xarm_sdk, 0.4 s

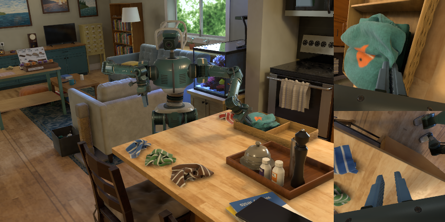R 475 -182 204, 3 10 -99, -97 24 -1, 22. L 524 455 72, -27 61 -74, 44 -61 -66, 4. Base. Camera 2424 -38 843, -94 -1 -33, 1 100 -5
right.set_servo_cartesian([474.8, -181.7, 204.5, -179.6, 5.9, -104.1])
right.set_gripper_position(166)
left.set_servo_cartesian([524.2, 454.6, 72.1, -138.2, -5.9, 30.3])
left.set_gripper_position(31)
base.move(0.0, 0.0, 0.0)

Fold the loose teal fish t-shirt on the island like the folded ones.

right.set_servo_cartesian([474.9, -181.7, 204.4, -179.6, 5.9, -104.1])
left.set_servo_cartesian([525.7, 452.2, 70.0, -137.9, -5.6, 30.3])
left.set_gripper_position(232)
base.move(0.0, 0.2, 0.0)
